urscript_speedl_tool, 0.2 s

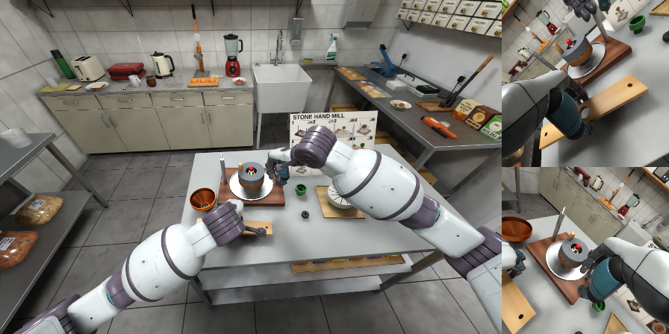R 98 515 472, 0 100 -1, -38 1 93, 29, tips 21 34 153, 34 82 155, 9 83 154. L -61 640 349, -8 100 -1, -1 -1 -100, 46, tips 21 -23 153, 34 -90 154, 9 -90 154. Base. Head 1 44. Camera 688, 0 69 72, 100 0 0

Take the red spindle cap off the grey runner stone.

speedl(in_tool([0.088, 0.203, -0.100, 0.00, 0.02, 0.21]), a=5) # right
rq_move(193) # right
set_thumb([0.000, 0.000, 0.000]) # right
set_index([0.000, 0.000, 0.000]) # right
set_middle([0.000, 0.000, 0.000]) # right
speedl(in_tool([0.005, 0.005, 0.091, 0.00, 0.00, 0.00]), a=5) # left
rq_move(188) # left
set_thumb([0.000, 0.000, 0.000]) # left
set_index([0.000, 0.000, 0.000]) # left
set_middle([0.000, 0.000, 0.000]) # left
set_base([0.000, 0.000, 0.00])
set_head([0.00, 0.00])
